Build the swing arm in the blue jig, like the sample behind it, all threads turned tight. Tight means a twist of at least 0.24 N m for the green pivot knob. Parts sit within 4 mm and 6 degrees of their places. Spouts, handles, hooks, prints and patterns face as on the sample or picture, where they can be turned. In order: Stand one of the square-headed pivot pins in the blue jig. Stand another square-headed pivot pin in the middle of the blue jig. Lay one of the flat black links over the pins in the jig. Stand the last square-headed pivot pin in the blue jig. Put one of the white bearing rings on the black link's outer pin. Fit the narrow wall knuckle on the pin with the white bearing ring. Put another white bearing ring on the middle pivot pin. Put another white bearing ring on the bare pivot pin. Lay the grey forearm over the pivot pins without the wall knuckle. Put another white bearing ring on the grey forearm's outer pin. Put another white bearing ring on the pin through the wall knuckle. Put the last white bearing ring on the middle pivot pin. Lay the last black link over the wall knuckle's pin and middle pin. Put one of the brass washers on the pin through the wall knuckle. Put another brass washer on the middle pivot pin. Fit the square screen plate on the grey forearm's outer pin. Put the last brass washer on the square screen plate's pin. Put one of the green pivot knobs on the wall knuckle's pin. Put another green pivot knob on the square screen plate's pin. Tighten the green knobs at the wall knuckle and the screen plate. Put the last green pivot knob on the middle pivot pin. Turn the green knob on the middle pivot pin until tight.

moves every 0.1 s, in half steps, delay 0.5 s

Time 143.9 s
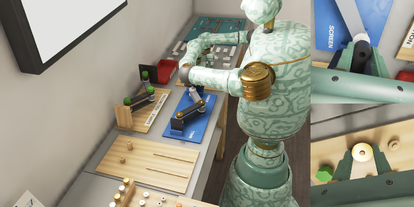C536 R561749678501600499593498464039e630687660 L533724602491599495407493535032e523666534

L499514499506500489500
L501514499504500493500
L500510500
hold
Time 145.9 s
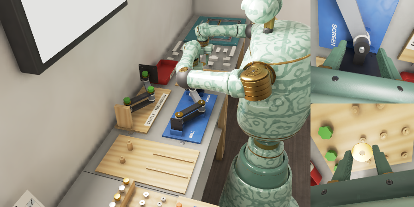C536 R554726660501600500593499464039e626680663 L532723600500600500406500533060e520668530

R463472400e421486481 L468486393499470499500
R463476397e417488474 L468488390499470499500
R462484396e418492465 L466490391497470500500
R463494400e422496458 L468492393497470500500
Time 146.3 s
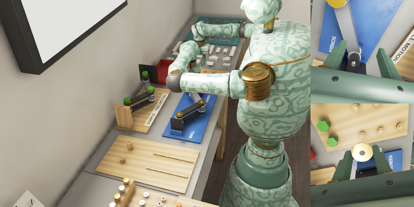C536 R547717640501600500593499464039e615678663 L527717583500600501401500515060e510663515

R467510407e432508454 L468492393497470500500
R471524420e446520455 L469494392499472499500
R480528444e466524464 L468496390499472499500
R488522467 L466496391499470499500
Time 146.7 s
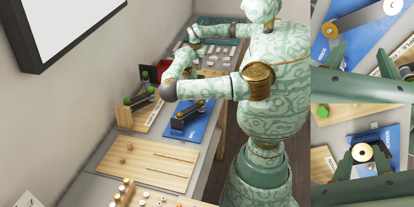C536 R539711620501600500593499464039e598675659 L520714561500600502400500494060e502659493

R498512486 L468496393497470500500
L469496394497470500500
L468498393499470501500
L466498391500470500500
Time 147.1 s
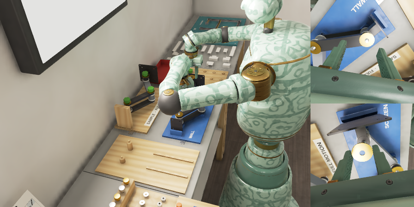C536 R532714602502600500593499464039e584676650 L513712539500600501403500474060e501656471

L468498393499472499500
L468498393499472499500
L470498402499472501500
L474500412499474501500
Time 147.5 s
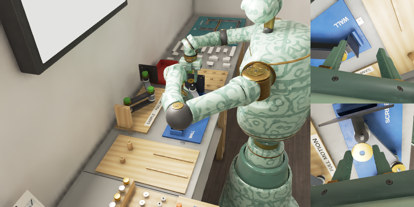C536 R531717599501600500593499463039e581678647 L507712517500600501411500454060e508654448

L481500436497482500500
L487500460499490499500
L495500483500496500500
hold
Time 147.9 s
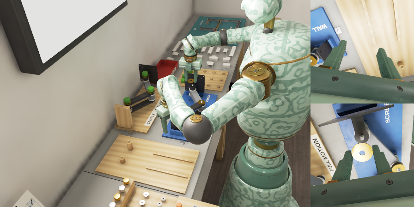C536 R531717599501600500593499464039e581678647 L500711495500600501423501437060e521652428

hold
hold
L500498500
hold
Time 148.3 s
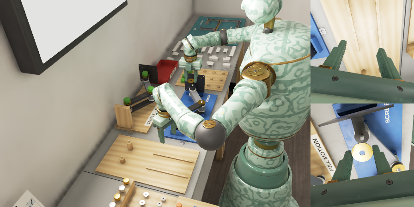C536 R531717599501600500593499463039e582678647 L496711483501600501430501428060e530651420

R504504504
R510512513
R514520517
R512524516
R507524510
R503522503
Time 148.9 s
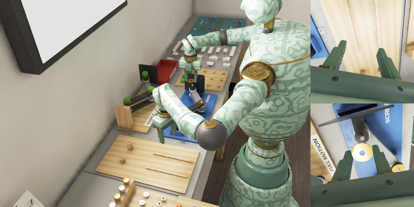C536 R531717599501600500593499464039e581678647 L496711483500600501430500428060e530651419

R500518500
R500514500
R500512500
R501512499
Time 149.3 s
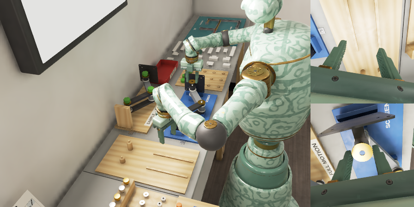C536 R533720602501600500593499464039e585681648 L496711483500600501430500428060e530651419

R500508500
hold
hold
hold
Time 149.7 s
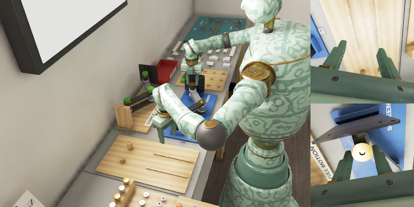C536 R533724602501600500593499463039e587684648 L496711483500600501430500428060e530651419

hold
hold
R501502501
hold
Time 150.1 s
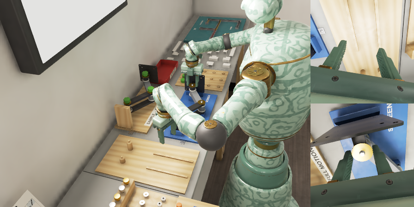C536 R533726602501600500593499464039e587685647 L496711483500600501430500428060e530651419

hold
hold
R501500499500500500513
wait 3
R500494500500500500496
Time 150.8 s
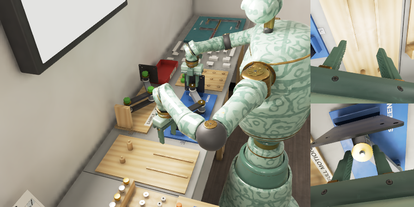C536 R533726602501600500593499463039e587686647 L496711483500600501430500428060e530651419

R500482500
R500462503500496500500e491478508
R498440510500492500500e488462514
R495430524500488500500e491452520
R492432544500486500500
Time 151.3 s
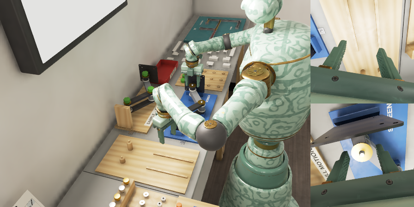C536 R533726602501600500593499463052e587686647 L496711483500600501430500428060e530651419

R490452565500484500500
R483480584500484500500
R482510591500484500500
R482534594500484500500e528540501
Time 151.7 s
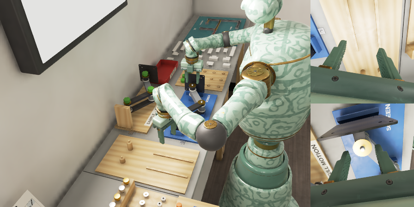C536 R533719603501600499594499466048e586681649 L496711483500600500430500428060e530652419

R485550589500484500500e524552491
R485560583501484501500e519556482
R485568577501482501500e515556475
R485576572503482500500e509556469
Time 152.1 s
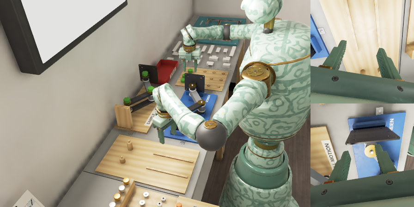C536 R531709615501600499597499477048e588674654 L496711483500600501430500428060e530651419

R488578563503484500500e505552468
R490574553501486501500
R492560541501488501500
R495542527
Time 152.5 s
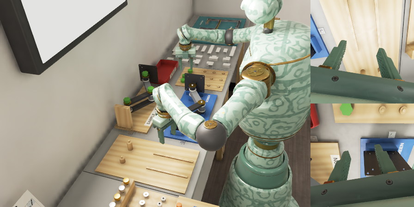C536 R527718634501600498599498488048e593683653 L496711483500600501430500428060e530652419

R498524513501496501500
hold
R500502500
hold
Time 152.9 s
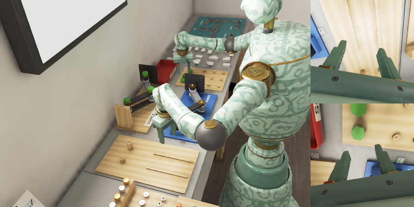C536 R525734648502600498600498500048e594693647 L496711483500600501430500428060e530651419

hold
R500508500
R500520500
R501534499
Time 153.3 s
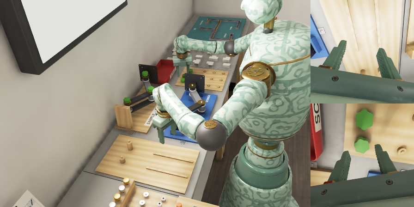C536 R524740651502600499600498504048e594695645 L496711483500600501430500428060e530651419

R501542499
R501538499
R500528500
R500514500
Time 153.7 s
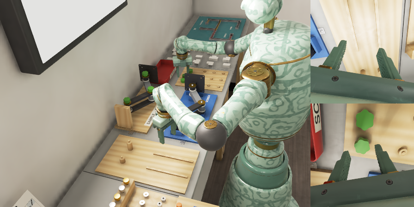C536 R524741651501600499600499504048e594695645 L496711483500600501430500428060e530651419

hold
hold
R501498499501500501460
R503500500501500501460
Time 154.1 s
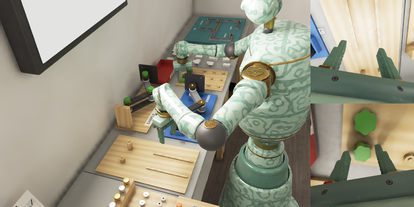C536 R524749651502600499600498504048e595698642 L496711483500600500430500428060e530651419

R501500501500500500466
hold
hold
hold
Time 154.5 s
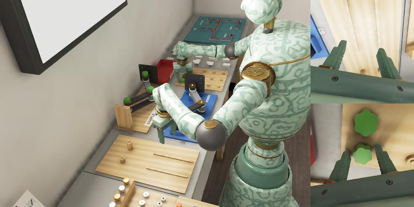C536 R524750651501600499600499504047e594699642 L496711483500600501430500428060e530651419

R501494499500498500500
R501484499500496500500
R500462497500486500500
R500444494500476500500
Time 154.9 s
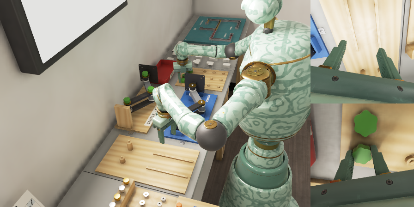C536 R524750651501600499600499504033e595699642 L496711483500600501430500428060e530651419

R499426487500468500500
R498416480499464499500
R498418472499464499500
R498422463499464499500
R497428453500462500500e482456519
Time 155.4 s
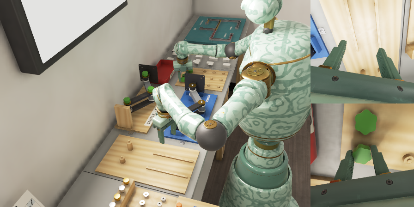C536 R524747651501600499600499508033e595698643 L496711483500600500430500428060e530651419

R495430442500460500500e480450519
R495440431499460499500e474446516
R494448423499460499500e470452506
R494456418499460499500e466456499
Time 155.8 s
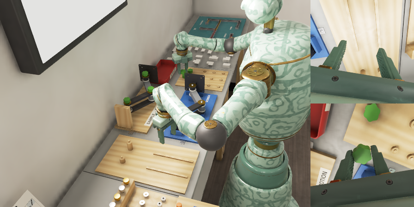C536 R524731647501600499595499532033e593692647 L496711483500600500430500428060e530651419

R494462415499460499500e463462490
R494472412499460499500e461474482
R493478408500460500500e458482473
R491484406500460500500e457480472
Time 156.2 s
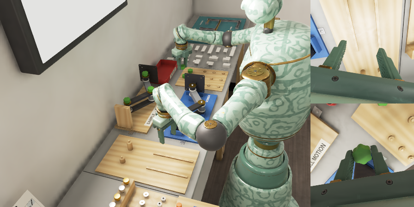C536 R522717636501600500582499557033e589682651 L496711483500600500430500428060e530652419

R493488408499460501500e457484466
R493494408497460500500
R493498408499460499500
R493502408500462500500
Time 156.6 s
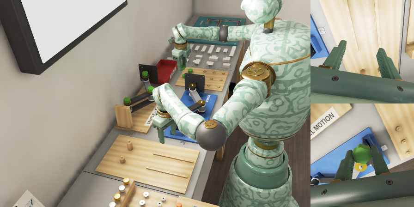C536 R521709619502600500563499578033e582674649 L496711483500600500430500428060e530651419

R493506408499462501500
R493510408499460501500e464504441
R494510409500460500500e465506437
R493512411500460500500e468514431
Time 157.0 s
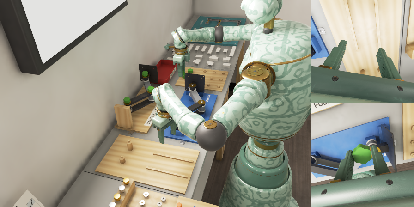C536 R519706599502600500537499593033e573671642 L496711483500600500430500428060e530651419

R493516411499460501500
R493518413499462501500
R495518419499464501500
R496520429500468500500e488508440
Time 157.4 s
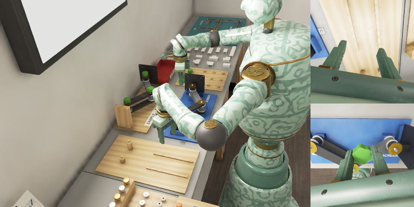C536 R517708580502600500510500600033e564672630 L496711483500600500430500428060e530651419

R496518440499474501500e492506450
R496518449499478501500e496510455
R497520456499480501500e496510460
R498518466500482500500e495504472
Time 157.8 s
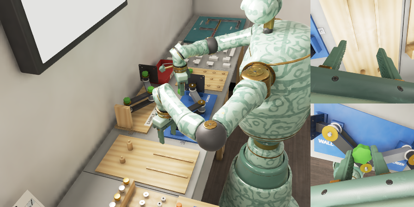C536 R515711562502600501481500598033e558676615 L496711483500600500430500428060e530652419

R499514476500486500500e496500481
R499506487
hold
hold
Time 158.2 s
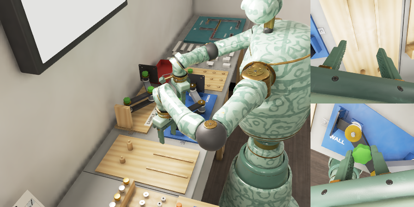C536 R514715549502600500462500592033e556678603 L496711483500600500430500428060e530651419

R501500501
hold
hold
hold
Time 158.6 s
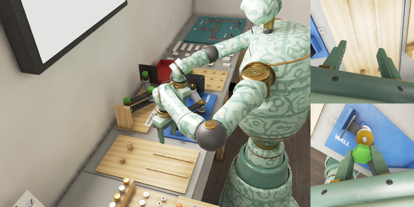C536 R514719543502600501453500588033e555678599 L496711483500600501430500428060e530652419

R494508503
R486518505
R486524505
R491524503
R497520500
R500516500
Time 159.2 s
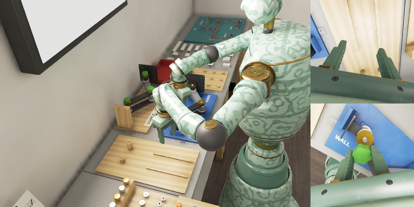C536 R514719543502600501453500588033e556678599 L496711483500600501430500428060e530652419

R500512500
R501508501
hold
hold
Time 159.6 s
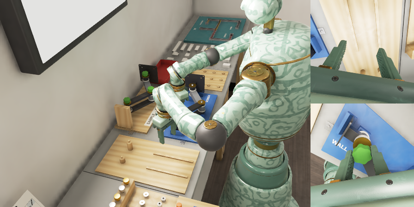C536 R511724544502600501453500588033e557681597 L496711483500600501430500428060e530652419

hold
R500502500501528501500
R501502499501558501500
R500502500500582500500
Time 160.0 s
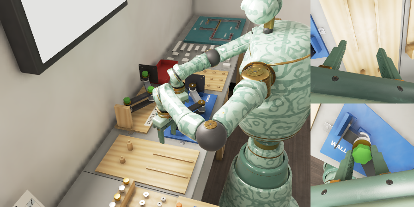C536 R511726544502600500453500588033e557683597 L496711483500600501430500428060e530652419

R500502500500594500500
R500502500500600500500
R501502501501602501500e498492507
R501502501501602501500
R501502501501600501500
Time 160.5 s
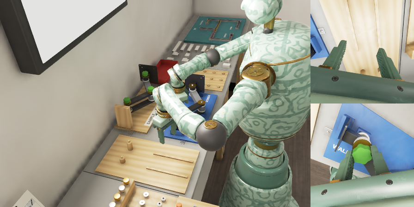C536 R511726544501600501470500596033e557682597 L496711483500600501430500428060e530652419

R501502501500600500500
R501502501500602500500
R501502501500600500500
R501502501500600500500
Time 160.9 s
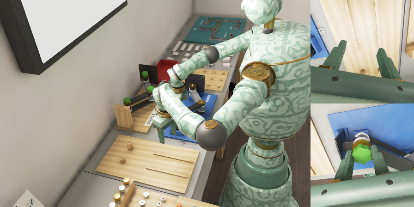C536 R511726544502600500538499593033e556679599 L496711483500600501430500428060e530652419

R501502501500602500500
R501502501500594500500
R501502501500562500500
hold
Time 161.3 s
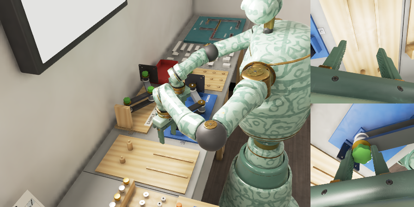C536 R511726544501600500589499545033e555676600 L496711483500600501430500428060e530652419

hold
hold
R500500500
hold
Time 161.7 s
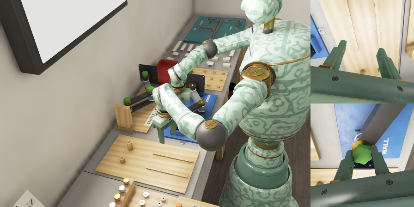C536 R511726544501600499597499477033e554672602 L496711483500600501430500428060e530652419

hold
hold
R501500501500500500510
R501500501500500500508
hold
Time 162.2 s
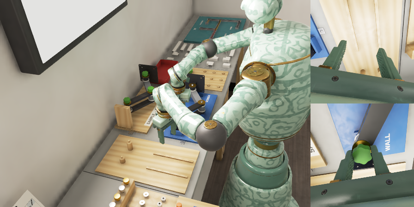C536 R511726544501600499594499467033e554671602 L496711483500600501430500428060e530652419

R501498499
hold
hold
R500496500 L503500503500500500488
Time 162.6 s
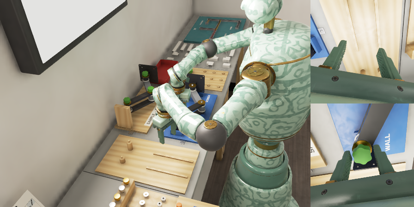C536 R511726544501600499594499467042e554671602 L496711483500600501430500428060e530652419

R500486500 L504500510500504500500
R501476501500500500507 L506500521500512500500
R501466504499496501500 L510500537500522500500
R502458514499492501500 L514502553500530500500
R506448536500486500500 L517504564500534500500
R508446558500480500500 L518504568500536500500
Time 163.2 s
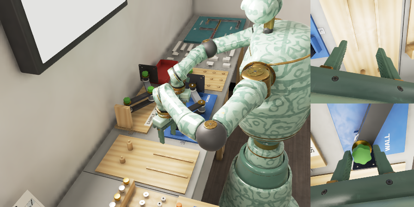C536 R511726544501600499594499467041e554671602 L496711483500600501430500428048e530652419

R510452584501476499500 L519504573500538500500
R514464599501474499500 L519504573500538500500
R515472607500472500500 L518504571500538500500
R515482607500472500500e539506582 L519504570501538501500
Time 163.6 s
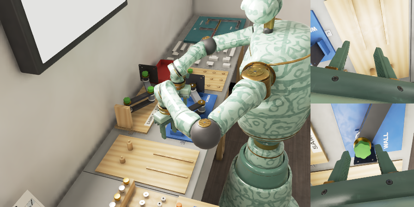C536 R511719545500600499595499470048e553668604 L498712490500600500421500439048e525653424

R515488609500472497500e543512575 L519504570501538501500
R515496609501474499500e547514571 L519504570500538500500
R515500609501474499500e550512568 L518504571500538500500
R517504608501474499500e552516561 L518504571500538500500
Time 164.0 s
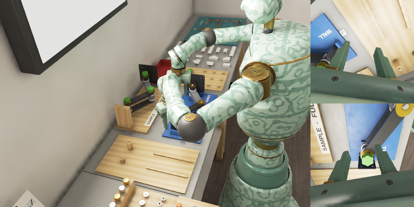C536 R513709560500600499599499485048e556662618 L501713505500600500407500462048e516655435

R515506609501474499500e554518557 L518504571500538500500
R515510607501474499500e554520548 L518504568500536500500
R515514607501472499500 L518504563501534501500
R514518605500474500500 L515500551501528501500
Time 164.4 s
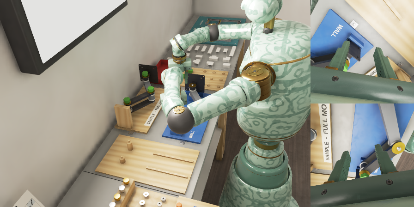C536 R516707583500600499600500505048e565664635 L505714520500600500401500489048e508657448

R514524605500474500500 L510500534501520499500
R515526604501474501500 L505500520501512499500
R514532602503472500500 L503500509
R514538599503472500500e541536511
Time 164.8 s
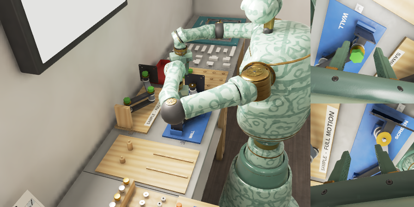C536 R519708606501600499597499524048e576668647 L509715535500600499401501516048e503659463

R514544597500474500500e537540504
R513550592500474500500
R512560588503474500500
R512568580503474500500
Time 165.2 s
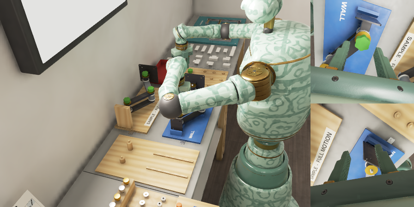C536 R522713627501600499591500542048e587673654 L511715543501600500405501531048e502661471

R509572565501474501500
R507566548501478501500
R503548530501486501500
R500528514501492501500
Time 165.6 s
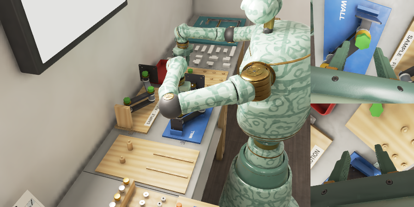C536 R525722648502600499581500559048e595680655 L511715543500600500405500532048e502661471

R498510504
R500502500
hold
hold
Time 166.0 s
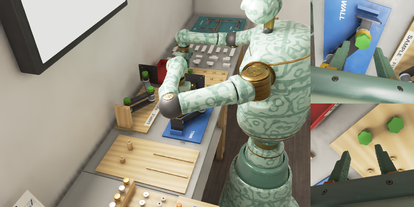C536 R528736662502600499569499572048e598687653 L511715543500600500405500532048e502661471

R501508499 L500508500
R500520500 L500520500
R499534499 L500534500
R499542499 L500542500
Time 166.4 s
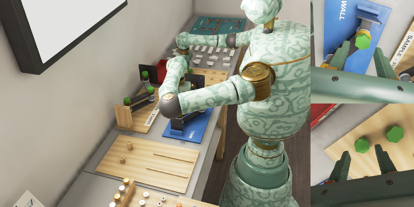C536 R528740664501600500567499574048e598688652 L511715543500600500405500532048e502661471

R501536499 L501538499
R501526499 L501528499
R500512500
R500504500
hold
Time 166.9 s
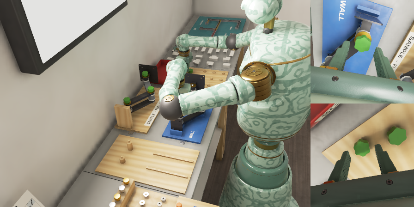C536 R528744664501600500567499574048e598690651 L511719543500600500405500532048e502663472

L500500500
R501498499500500500460 L500500500500500500493
R501498499500498500460
R500498500500498500460
